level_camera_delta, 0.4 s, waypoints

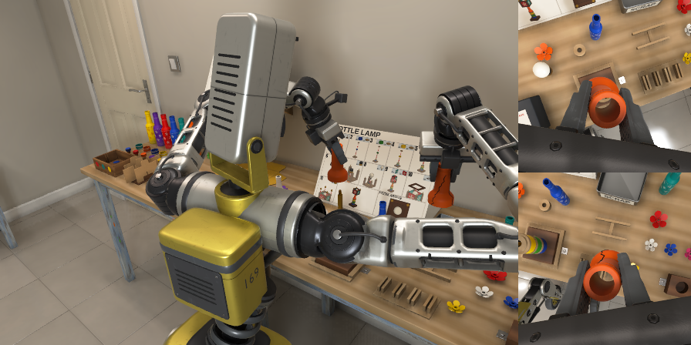R 371 426 789, 12 91 40, 96 0 -29, 30. L 170 433 965, 40 91 12, 29 0 -96, 29. Base. Camera 770, -4 43 90, 99 10 0

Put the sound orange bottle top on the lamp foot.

R500500500500500500494 L504498486500500500495 B499500500
